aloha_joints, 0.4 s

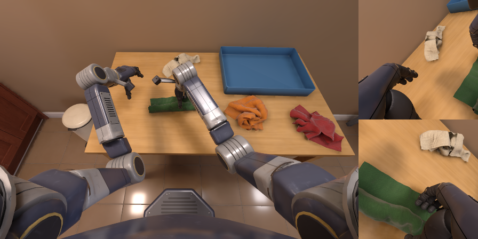R joints -16 39 -16 65 -1 -83 29, 555 -3 906, -26 -1 -97, 97 1 -26, 56, tips 15 11 124, 21 82 125, 4 82 125, -12 83 121, -28 85 109. L joints -17 30 35 89 13 -77 -40, 588 199 979, 16 -7 -98, -92 35 -18, 96, tips 15 12 123, 21 -106 124, 4 -106 125, -13 -107 122, -28 -105 102. Torso joints 677. Base. Head 0 60. Camera 102 1 1521, 50 0 -87, 0 -100 0
[-0.294, 0.517, 0.614, 1.558, 0.225, -1.338, -0.693, 1.00, 0.015, 0.012, 0.123, 0.021, -0.106, 0.124, 0.004, -0.106, 0.125, -0.013, -0.107, 0.122, -0.028, -0.105, 0.102, -0.275, 0.680, -0.278, 1.135, -0.016, -1.454, 0.510, 0.58, 0.015, 0.011, 0.124, 0.021, 0.082, 0.125, 0.004, 0.082, 0.125, -0.012, 0.083, 0.121, -0.028, 0.085, 0.109, 0.677, 0.000, 0.000, 0.000, 0.000, 1.045]

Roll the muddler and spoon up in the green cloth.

[-0.354, 0.423, 0.610, 1.645, 0.258, -1.331, -0.657, 1.00, 0.015, 0.012, 0.123, 0.021, -0.106, 0.125, 0.004, -0.107, 0.125, -0.013, -0.107, 0.122, -0.028, -0.105, 0.102, -0.251, 0.613, -0.304, 1.300, -0.059, -1.441, 0.475, 0.68, 0.015, 0.006, 0.124, 0.021, 0.087, 0.125, 0.004, 0.088, 0.125, -0.012, 0.087, 0.121, -0.028, 0.088, 0.109, 0.677, 0.000, 0.000, 0.000, -0.001, 1.045]
